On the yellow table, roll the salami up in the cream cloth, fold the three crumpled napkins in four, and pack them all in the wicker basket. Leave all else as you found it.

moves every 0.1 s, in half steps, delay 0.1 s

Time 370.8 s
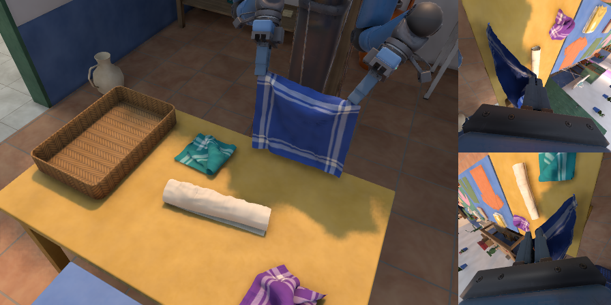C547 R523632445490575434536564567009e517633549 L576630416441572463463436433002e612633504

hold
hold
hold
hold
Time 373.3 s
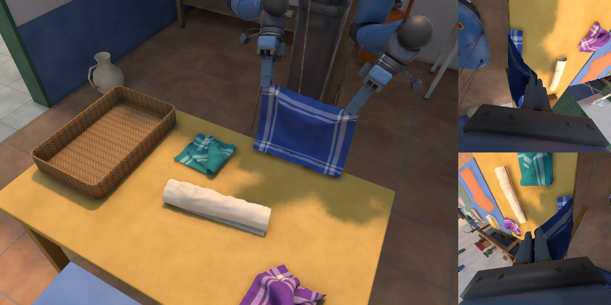C547 R527648453490575434537564568009e513632562 L580645424451584476458453422002e612632507

R469488444 L471488445487500509500
R471492447 L471492447487500509500
R472492449 L470492449487500509500
R472494449 L472494449488500507500
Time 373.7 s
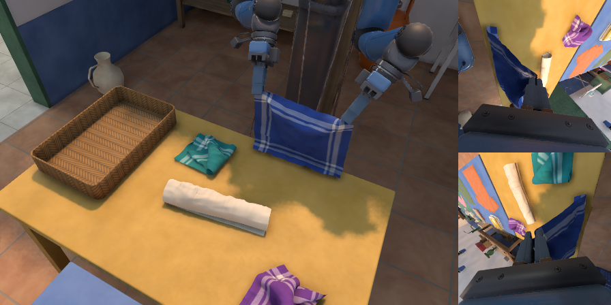C547 R520645440490575435537564568009e517633550 L574643411445578469460444427002e612633500

R472498451 L474496450488500507500
R475502454 L475502454490500506500
R476510458 L478510459495500505500
R479526461 L479524461
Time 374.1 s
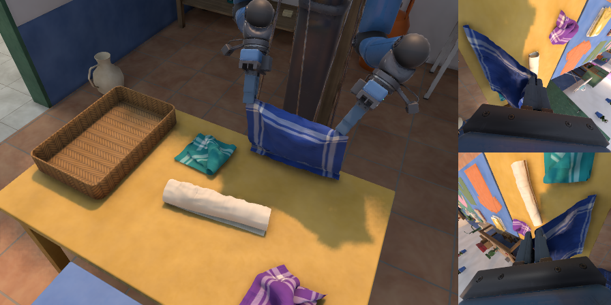C547 R514645429490575435537564568009e517633540 L568643400442573464463437432002e611633493

R481538464 L481538464
R482546466 L482546466498500499500
R482548468 L482548466
R482550468 L482550466
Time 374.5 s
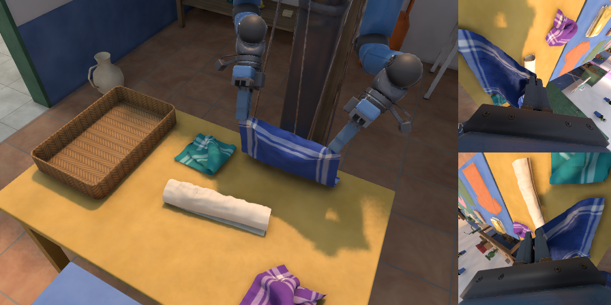C547 R510654421490575435537564568009e517633536 L563652392441572463463436433002e611633489

R482552468 L483554469
R483554469 L483556469
R485554471 L485552471
R488544476 L488544476
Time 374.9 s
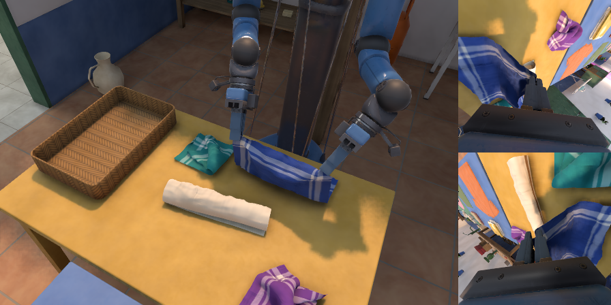C547 R506666414490575435537564568009e516632531 L559664385441572463463436433002e609632484

R490534483 L490532483
R496518493 L496516493
R500504500
hold
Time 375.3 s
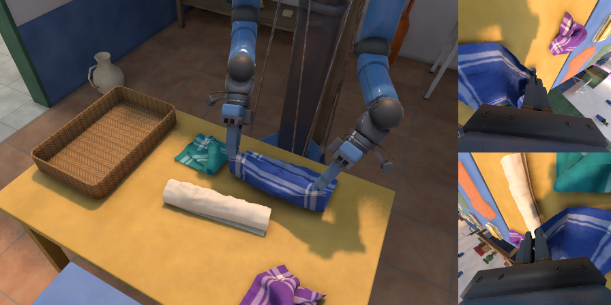C547 R504673411490575434537564568009e516631529 L558670382441572463463436433002e609632481

L500500500
L500500500
hold
hold
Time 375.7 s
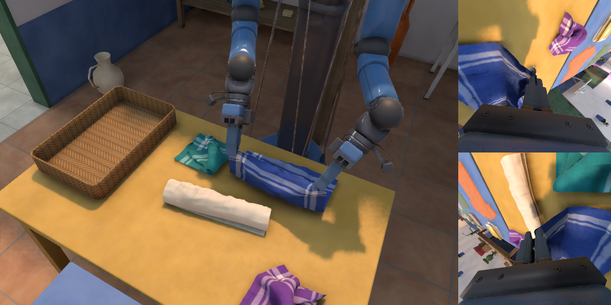C547 R504673411490575434537564568009e516631529 L558670382441572463464436433002e609632481

hold
hold
hold
R505482512 L505484512
R512466524 L512468524
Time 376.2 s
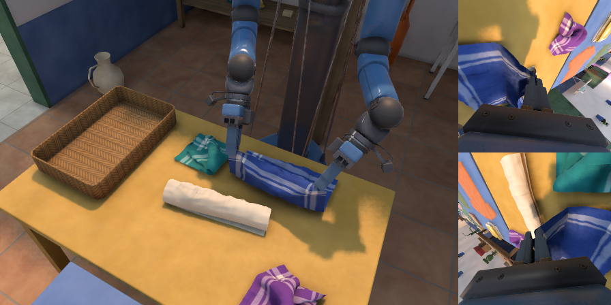C547 R504671412490575435537564568009e516632530 L558669383441572463464436433002e609632482

R518452532 L518458534
R523444539 L521450539
R522440541 L522446541500502500500
R522440541499500502500 L522446541
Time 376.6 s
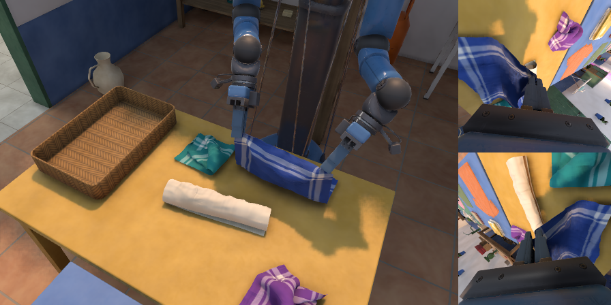C547 R509659420490575434537564567009e517633537 L563658391441572463463436433002e611633489

R521442537 L521450539
R520444534 L519452536
R520442534 L520452534
R519440536 L519452536
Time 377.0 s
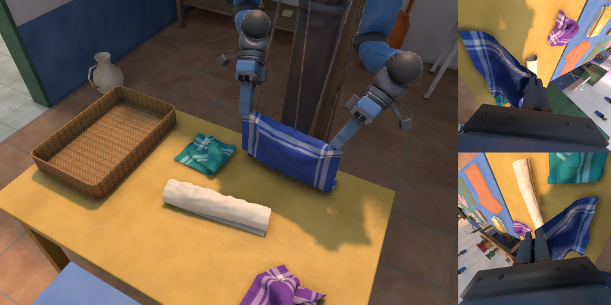C547 R514646428489574434536565567009e517633541 L567647399441572463463436433002e612633495

R518444532 L517456531
R514454526 L512462526
R507474512 L507478512
R499490496 L501492498
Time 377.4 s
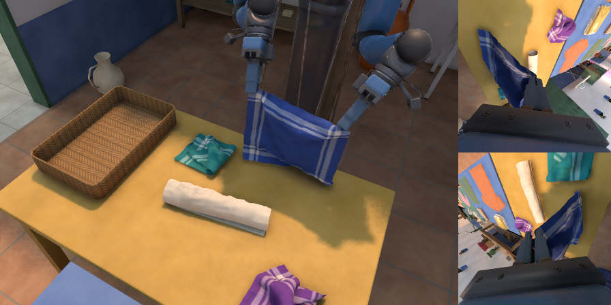C547 R517637434489575434536565567009e517633542 L570639405441572463463436433002e612633497

R491502481 L490498483
R483510471 L484500473
R482516468 L485504471
R483518469 L484508473
